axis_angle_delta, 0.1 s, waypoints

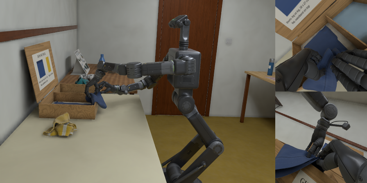R 585 -73 951, 77 49 -41, 35 21 91, 0, tips 15 32 125, 21 47 125, 3 47 126, -13 47 122, -28 49 109. L 611 -25 933, -18 0 -98, -98 0 18, 22, tips 15 -32 123, 21 -70 125, 4 -69 125, -12 -67 121, -27 -69 109. Base. Camera 448 1896 1447, -8 -97 -24, -100 7 5

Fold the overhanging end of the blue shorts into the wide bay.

right position: 0.0 0.0 0.0; gripper: 0.0; thumb: 0.6 4.4 -2.4; index: -0.4 -2.3 -1.2; middle: 0.2 -1.2 -0.7; ring: 0.0 0.1 0.0; little: 0.0 0.1 0.0
left position: 0.1 0.3 1.6; rotation: -0.07 -1.00 -0.03 0.8; gripper: 3.0; thumb: 0.0 0.9 0.2; index: 0.0 -0.5 0.0; middle: 0.0 -0.5 0.0; ring: 0.0 -0.4 0.0; little: 0.0 -0.2 0.1
base: 0.0 0.0 0.0
